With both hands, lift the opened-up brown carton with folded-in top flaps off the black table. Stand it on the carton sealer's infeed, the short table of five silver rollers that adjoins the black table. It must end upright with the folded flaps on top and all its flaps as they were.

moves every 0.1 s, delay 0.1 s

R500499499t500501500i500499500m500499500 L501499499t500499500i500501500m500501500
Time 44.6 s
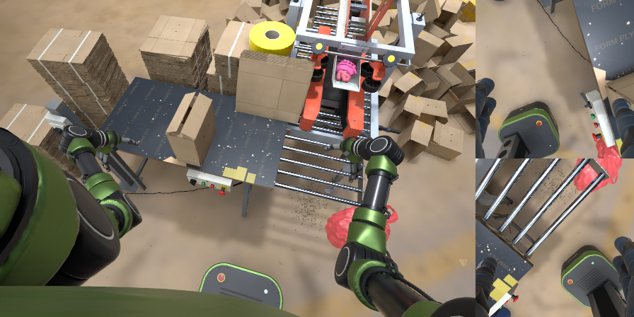C560 R597702366502600509554507416126t500425646i512574647m488574647e570647267 L380713381497600509567495574126t500575645i512426647m488426647e423644297

R497498499501498499500t500509500i500491500m500491500 L501497499501502501500t500491500i500509500m500509500
R491496500501496497500t500512500i500488500m500488500 L502495501502505503500t500488500i500512500m500512500
R482494502502492494500t500511500i500489500m500489500 L504492502504509506500t500489500i500511500m500511500
R474491504503488491500t500510499i500491499m500491499 L506489503506513509500t500490500i500510500m500510500
R465489505504484488500t500507501i500495501m500495501 L508486505508518511500t500493501i500505501m500505501
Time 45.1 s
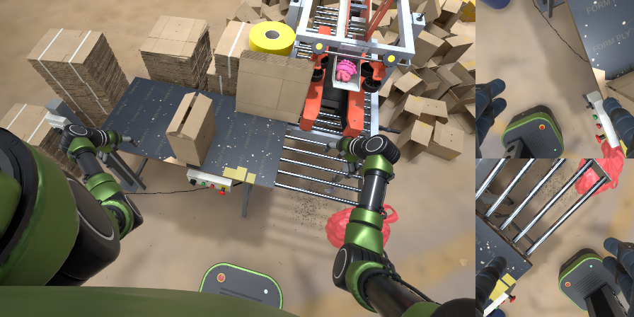C560 R593701367507599512561505421103t500439646i512559647m488559647e567648266 L380711382492599513574497568104t500561646i512440647m488440647e425645296

R457487505505480485500t500502500i500498500m500498500 L510483507510523513500t500498500i500502500m500502500
R449484507506476483500t500505500i500496500m500496500 L511480508512526515500t500495500i500504500m500504500
R443483508507473482500t500515500i500488500m500488500 L511477509513529517500t500485501i500512501m500512501
R440481509508472481500t500502500i500499500m500499500 L512476510514531518500t500498500i500501500m500501500
R438481508509471480500t500496499 L512475511515533519500t500490500i500508500m500508500
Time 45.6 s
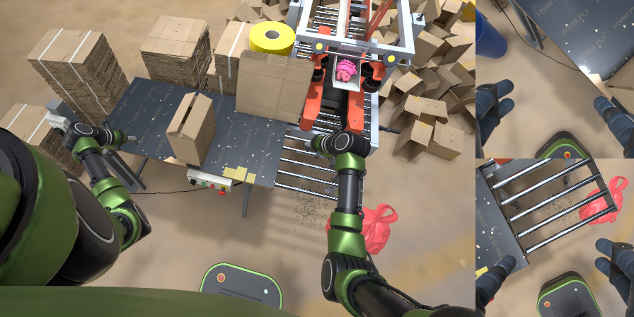C560 R574695371523594524582494443083t500451646i512551647m488551647e561650263 L384704386481593532591505540084t500550647i512449648m488449648e429647293

R438481508510471480500t500492499i500505499m500505499 L512476510515533518500t500508499i500495499m500495499
R438480509510470481500 L512476510515533518500
R439481509510470481500 L512476510515533517500t500508499
R439481509510470481500i500501500m500501500 L511476511516533517500
R439481508510470482500 L511476511516533516500
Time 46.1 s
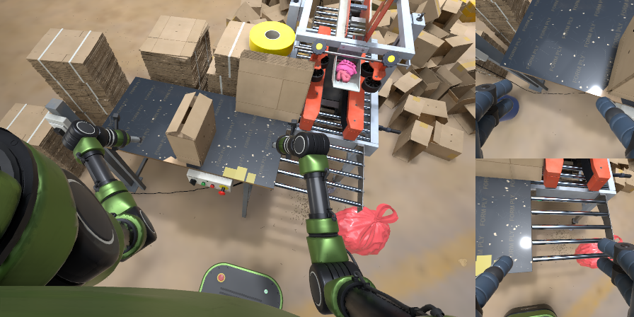C560 R546686376534579551594471483095t500443645i512555646m488555646e553651260 L389693393481575563595530493095t500557646i512445647m488445647e433649289

R439481508511470482500 L511476510516534516500
R439480509511470482500 L510475510516534516500
R439481509511470482500 L510475511516534516500
R440481509511470482500 L510475511517534515500
R440481509512469483500 L510475512517534515500
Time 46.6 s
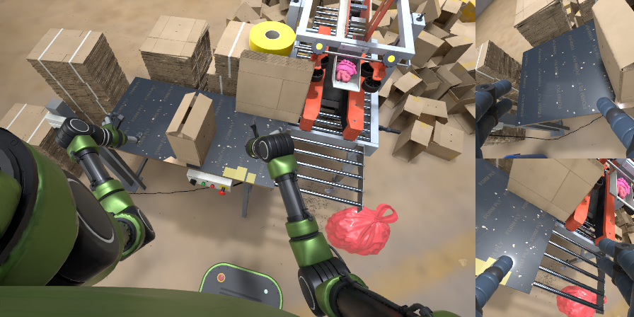C560 R520678381525561575583446516095t500443645i512556647m488556647e548650261 L393682398502555583573556461095t500557646i512445647m488445647e431649290

R440481509512469483500 L510475512517534514500
R440481509513469483500 L510475512516534514500
R441481509513470483500 L509475512516534513500
R441481510513470483500 L509475512517534513500
R443482509512471484500 L509475512516533512500
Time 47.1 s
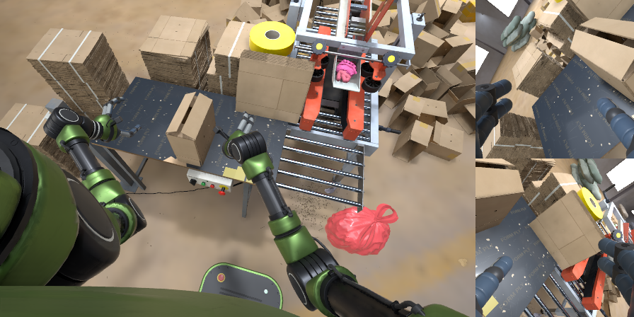C560 R494670386501542591554423535095t500443645i512556647m488556647e542648265 L398672404536539585536578449095t500557646i512444647m488444647e425645298

R447482509512473485500 L509477511515532511500
R453484507511476487500 L508479510513528510500
R461486506510479489500 L507482508512524508500
R469489504508483492500 L506485506510519506500
R477491503506487494500 L505488504507514505500
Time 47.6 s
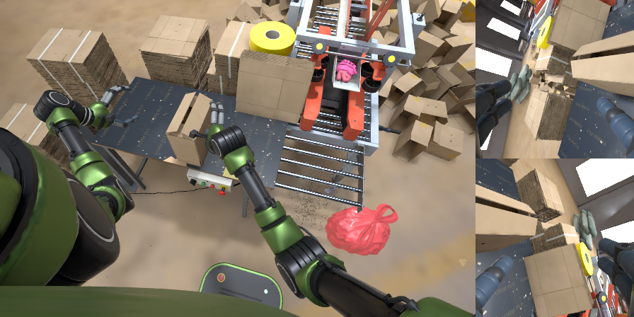C560 R475664390478530593527411536095t500443645i512556647m488556647e537645270 L402665408561531573507590457095t500557646i512444647m488444647e420639305

R485493502504492496500 L504491502505509503500
R492496500
hold
hold
L501499499
hold
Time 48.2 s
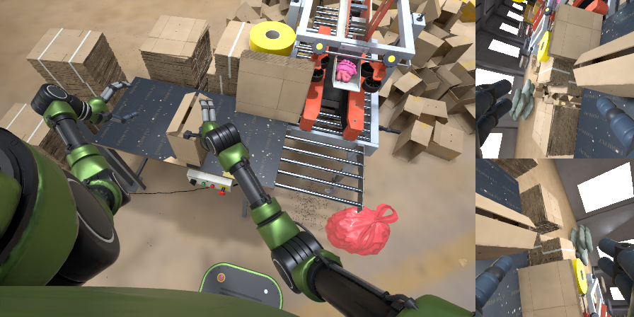C560 R470662391470527591520408534095t500443645i512556647m488556647e534644272 L403662409567529568500592461095t500557646i512444647m488444647e417637309

hold
hold
R502498498 L501498498
L502497497
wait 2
R501499498
hold
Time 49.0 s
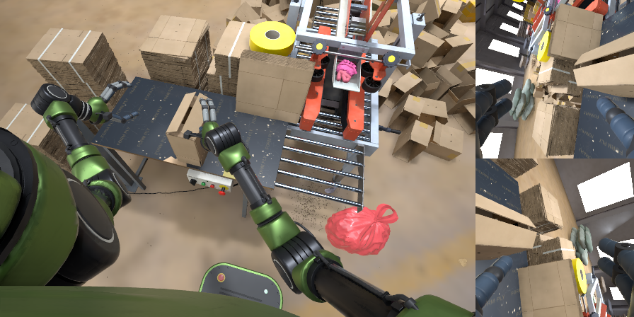C560 R470662390470527592520408534095t500443645i512556647m488556647e535644272 L403662409567529568500592461095t500557646i512444647m488444647e417637309

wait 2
R501502498 L501501499
R501505498e499505502 L501505499e499505502
R501511498e499511502 L501511498e499510502
R501516499e499518502 L501516498e499517502
R501521499e499522502 L501521499e499521502
R501526499e499525502 L501526499e499524502
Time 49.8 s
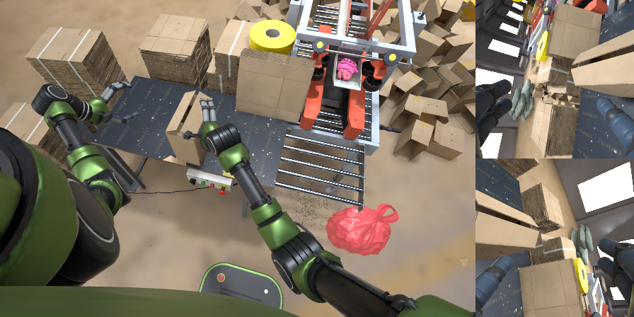C560 R470662390470528591520408534095t500443645i512556647m488556647e535645272 L403662409567529568500592461095t500557646i512444647m488444647e417638309

R501530499e499526501 L501530499e499525502
R501530499e499526501 L501529498e499525502
R501527498e499525501 L500527498e499525502
R501525498e499525502 L500525498e499525502
R501525498e499525502 L501525498e499525502
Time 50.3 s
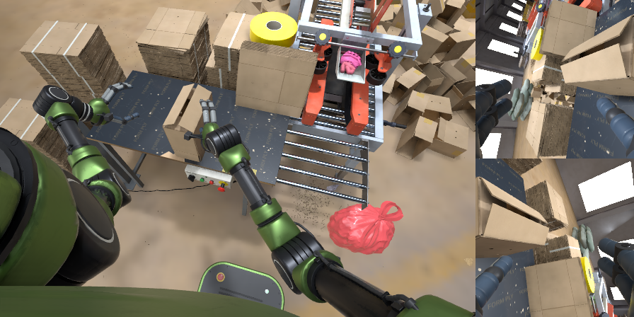C560 R470664390470527592520408534095t500443645i512556647m488556647e535644272 L403664409567529568500592461095t500557646i512444647m488444647e418637309

R500526498e499525502 L501525499e499525502
R500525499e499525502 L501525499e499525502
R501526499e499526502 L501525499e499525502
R501525499e499526502 L501524498e499525502
R501526498e499526501 L501526498e499525502
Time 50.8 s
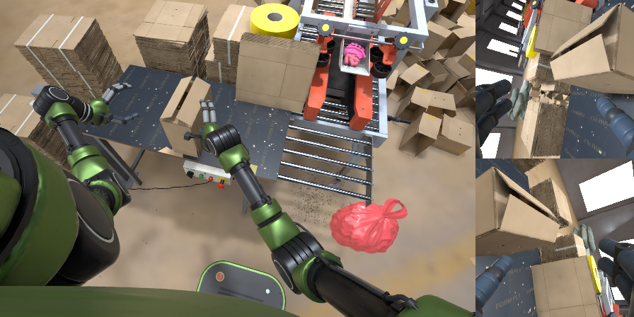C560 R470664390470527592520408534095t500443645i512556647m488556647e535645272 L403664409567529568500592461095t500557646i512444647m488444647e417638309

R501525498e499525502 L501525498e499525502
R501525498e499525502 L501525499e499524502
R501524499e499525502 L501523499e499524502
R501524499e499525502 L501523499e499524502
R501523499e499525502 L501523498e499525502
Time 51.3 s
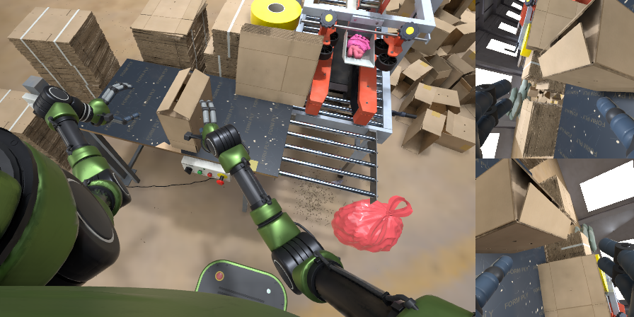C560 R470664390470527591520408534095t500443645i512556647m488556647e535645272 L403664409567529568500592461095t500557646i512444647m488444647e417638309

R501525499e499525502 L501525498e499525502
R500524498e499525502 L501525498e499525502
R500525498e499525502 L500525499e499524502
R500524498e499525502 L500523499e499524502
R501524499e499525502 L500523499e499524502
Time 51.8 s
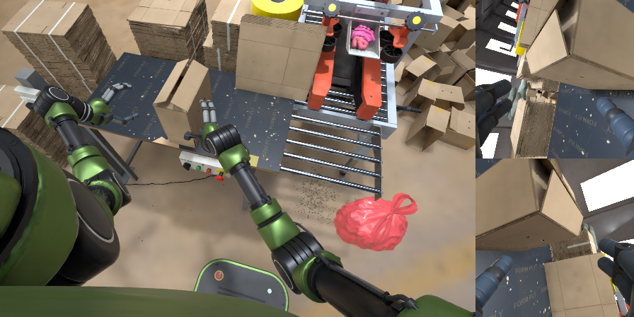C560 R470664390470527591520408534095t500443645i512556647m488556647e535644272 L403664409567529568500592461095t500557646i512444647m488444647e417637309

R501524499e499525502 L501524499e499525502
R501525499e499525502 L501525499e499525502
R501525499e499525502 L501525499e499525502
R501525499e499525502 L501524498e499525502
R501525499e499525501 L501525498e499525501
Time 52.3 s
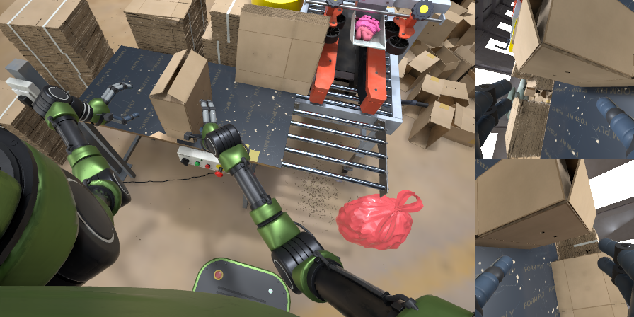C560 R470663390470528591520408534095t500443645i512556647m488556647e535645272 L403664409567529568500592461095t500557646i512444647m488444647e417638309

R501525499e499525501 L501525498e499525501
R501524498e499525502 L501523499e499525502
R501521498e499525502 L501520499e499525502
R500516498e499522502 L501515499e499522502
R500510499e499515502 L501510499e499515502
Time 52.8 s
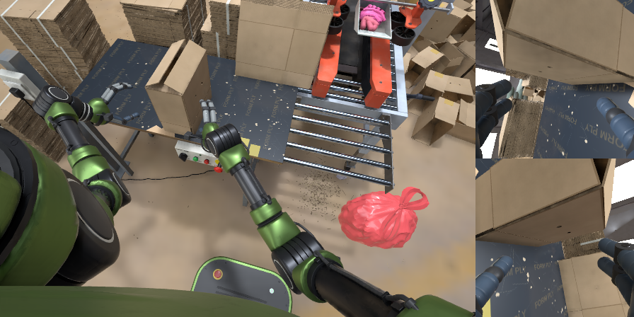C560 R470663390470528591520408534095t500443645i512556647m488556647e535645272 L403663409567529568500592461095t500557646i512444647m488444647e417638309

hold
hold
hold
R500501512 L507500509
R499501526500499500500 L514501521
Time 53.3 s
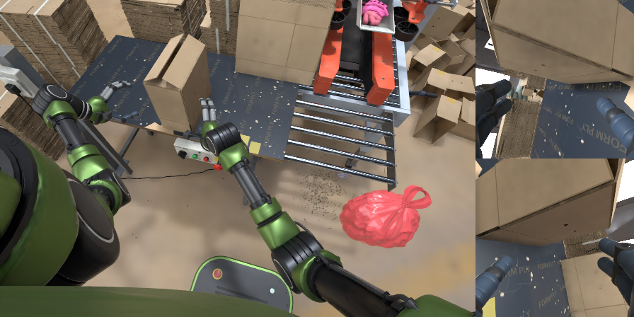C560 R470662391470527591520408534095t500443645i512556647m488556647e534644272 L403662409567529568500592461095t500557646i512444647m488444647e417637309

R497501543499499500500 L523501534
R494502550 L529501539
R488500546 L534500532
R481499535 L535499520
R480498521 L530499507
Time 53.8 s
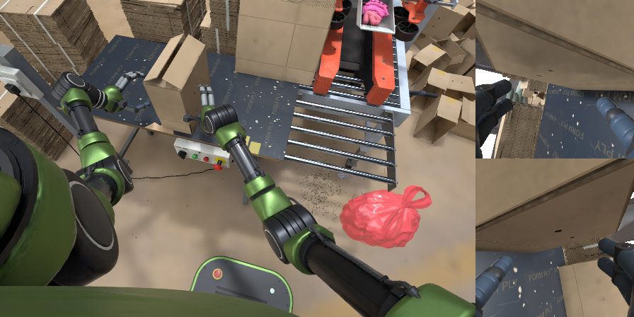C560 R467663408470528591519408535095t500443645i512556647m488556647e529635285 L413663422567529568500592461095t500557646i512444647m488444647e419633316

R482498510 L522499499
R487499503 L514499497
R492499501 L509499497
R494497500 L508498498
R495494500t500498500 L507496498
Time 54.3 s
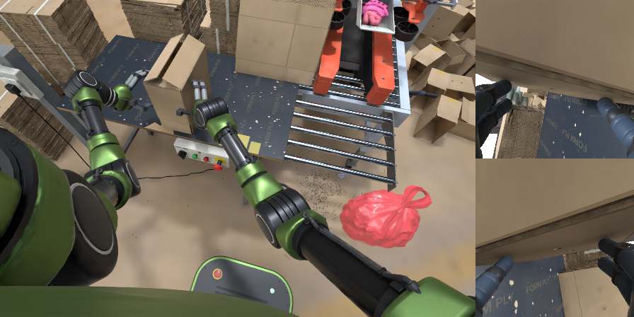C560 R462663413470529591518408536094t500445645i512556647m488556647e524628293 L420662423566529569499592462096t500558645i512444647m488444647e423635315

R495489499 L507490498
R495482499t500497500 L507484497
R495476499 L507478497
R495473499 L507476498
R495475499 L507477498
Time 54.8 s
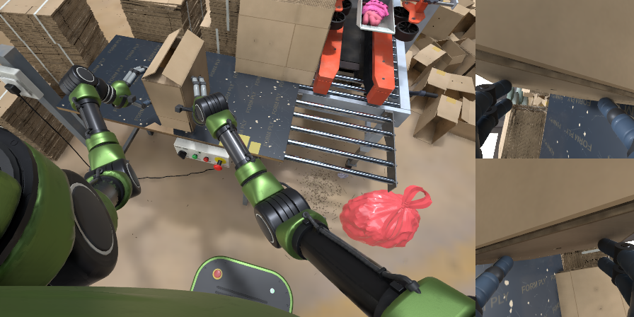C560 R462657413470530591518408536095t500444645i512555647m488556647e524628293 L420656423566530569498592462096t500558645i512445647m488444647e423635316

R495479499t500497500 L507481499500501498500t500498501
R495486499 L507488498
Li500499500
Lt500498500
Ri500502500
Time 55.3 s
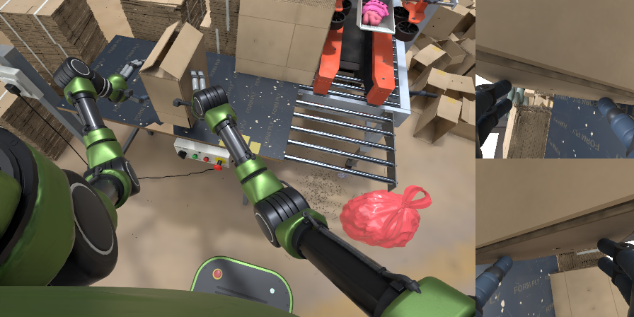C560 R462652413471529591518408536095t500443645i512555647m488556647e524628293 L420651423566530569498592462096t500558645i512444647m488444647e423634316

Rt500497500 Lt500498500
hold
R499497498 L511499498
R506497498 L518499497t500498501
R518498496i500503500 L530499496
R530498495 L542500495t500497501
R543498494t500496500 L555500493
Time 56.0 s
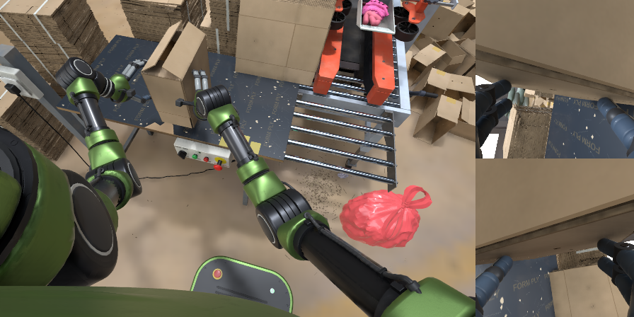C560 R466652412471529591518408536095t500444646i512555647m488556647e528631291 L424651423566530569498592462096t500557646i512444647m488444647e426636315

R554499493i500503500 L566501492i500499499
R562499492 L574501491
R565500492i500503500 L577501491
R566500492501500501500 L578500491
R566500492t500498500i500501500m500499500 L577500490t500498500
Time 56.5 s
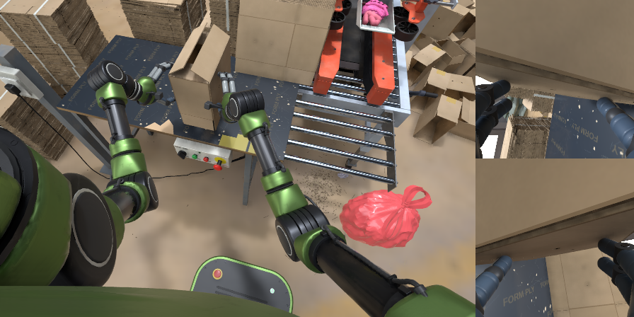C560 R491652409470529591518408536096t500443646i512556647m488556647e540639284 L449652420566530569498592462096t500557646i512443646m488444647e438643308

R566500491t500503500i500497500m500496500 L577500490i500500501
R566500491t500507501i500494501m500494501 L577501490
R566500492 L578501490i500501501
R567499492t500505500i500494500m500498500 L578501490
R567499492t500503500i500496500m500501500 L578501490500502498500i500502501
